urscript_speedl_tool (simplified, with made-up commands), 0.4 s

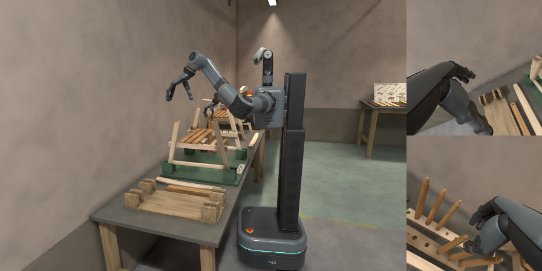R 36 435 2173, -1 100 0, -94 -1 34, 35, tips 17 21 124, 26 72 125, 6 72 125, -15 72 121. L -129 154 1296, 0 100 0, 99 0 -16, 96, tips 17 13 122, 29 -106 123, 6 -107 125, -18 -107 121. Base. Camera 703, -1 27 96, 100 4 0

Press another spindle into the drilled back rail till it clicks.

right: speedl(in_tool([0.000, 0.000, 0.043, 0.01, -0.02, 0.00]), a=5)
right: rq_move(162)
right: set_thumb([0.000, 0.000, 0.000])
right: set_index([0.000, 0.000, 0.000])
right: set_middle([0.000, 0.000, 0.000])
right: set_ring([0.000, 0.000, 0.000])
left: speedl(in_tool([0.000, 0.000, 0.000, 0.00, 0.00, 0.00]), a=5)
left: rq_move(0)
left: set_thumb([0.000, 0.000, 0.000])
left: set_index([0.000, 0.000, 0.000])
left: set_middle([0.000, 0.000, 0.000])
left: set_ring([0.000, 0.000, 0.000])
set_base([0.000, 0.000, 0.000])
